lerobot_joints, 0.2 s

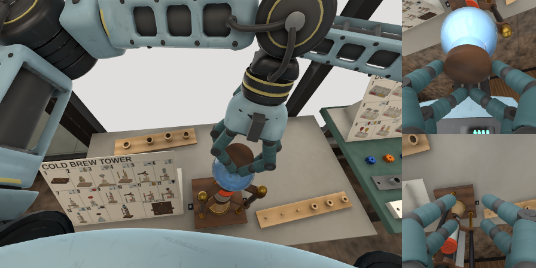R joints 100 34 -98 102 -82 86 -28, 459 -99 380, 0 0 -100, 8 -100 0, 30, tips 18 -23 131, 19 23 131, -19 23 131, -19 -23 131. L joints 101 7 -80 103 -57 98 1, 253 -47 475, -34 7 -94, -18 -98 -1, 53, tips 19 33 131, 19 -36 131, -19 -9 126, -19 8 125. Torso joints 830. Base. Camera 123 6 775, 52 6 -85, 11 -99 0
{"right_j1.pos": 100.3, "right_j2.pos": 34.0, "right_j3.pos": -98.0, "right_j4.pos": 101.6, "right_j5.pos": -82.2, "right_j6.pos": 86.0, "right_j7.pos": -28.0, "right_grip.pos": 27, "right_thumb_x.pos": 18.5, "right_thumb_y.pos": -22.9, "right_thumb_z.pos": 131.3, "right_index_x.pos": 18.6, "right_index_y.pos": 23.1, "right_index_z.pos": 131.3, "right_middle_x.pos": -18.6, "right_middle_y.pos": 23.1, "right_middle_z.pos": 131.1, "right_ring_x.pos": -18.6, "right_ring_y.pos": -23.1, "right_ring_z.pos": 130.9, "left_j1.pos": 100.8, "left_j2.pos": 6.7, "left_j3.pos": -80.4, "left_j4.pos": 103.3, "left_j5.pos": -56.9, "left_j6.pos": 98.4, "left_j7.pos": 1.3, "left_grip.pos": 48, "left_thumb_x.pos": 18.7, "left_thumb_y.pos": 33.0, "left_thumb_z.pos": 130.7, "left_index_x.pos": 18.6, "left_index_y.pos": -36.4, "left_index_z.pos": 131.1, "left_middle_x.pos": -18.6, "left_middle_y.pos": -8.7, "left_middle_z.pos": 125.5, "left_ring_x.pos": -18.6, "left_ring_y.pos": 8.1, "left_ring_z.pos": 125.5, "t1.pos": 830.5, "forward.pos": 0.0, "left.pos": 0.0, "turn_left.pos": 0.0}

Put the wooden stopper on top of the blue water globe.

{"right_j1.pos": 100.3, "right_j2.pos": 34.0, "right_j3.pos": -98.0, "right_j4.pos": 101.7, "right_j5.pos": -82.2, "right_j6.pos": 86.0, "right_j7.pos": -28.0, "right_grip.pos": 27, "right_thumb_x.pos": 18.4, "right_thumb_y.pos": -23.5, "right_thumb_z.pos": 131.4, "right_index_x.pos": 18.6, "right_index_y.pos": 22.7, "right_index_z.pos": 131.4, "right_middle_x.pos": -18.6, "right_middle_y.pos": 22.7, "right_middle_z.pos": 131.1, "right_ring_x.pos": -18.6, "right_ring_y.pos": -22.4, "right_ring_z.pos": 130.9, "left_j1.pos": 102.3, "left_j2.pos": 6.3, "left_j3.pos": -78.6, "left_j4.pos": 102.1, "left_j5.pos": -55.1, "left_j6.pos": 100.1, "left_j7.pos": 1.7, "left_grip.pos": 69, "left_thumb_x.pos": 18.7, "left_thumb_y.pos": 50.0, "left_thumb_z.pos": 130.7, "left_index_x.pos": 18.6, "left_index_y.pos": -52.4, "left_index_z.pos": 131.1, "left_middle_x.pos": -18.6, "left_middle_y.pos": -37.7, "left_middle_z.pos": 130.5, "left_ring_x.pos": -18.6, "left_ring_y.pos": 38.1, "left_ring_z.pos": 130.4, "t1.pos": 830.5, "forward.pos": 0.1, "left.pos": 0.0, "turn_left.pos": 0.0}
